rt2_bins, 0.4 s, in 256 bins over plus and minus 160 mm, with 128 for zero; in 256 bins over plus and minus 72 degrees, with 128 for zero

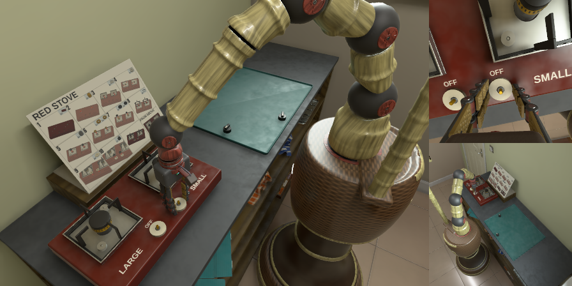R 527 346 91, 0 0 -100, -42 -91 0, 47. Base. Camera 245 816 816, 24 -70 -67, -95 -31 -2

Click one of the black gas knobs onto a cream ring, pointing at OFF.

0 128 128 131 128 128 128 146 128 128 128
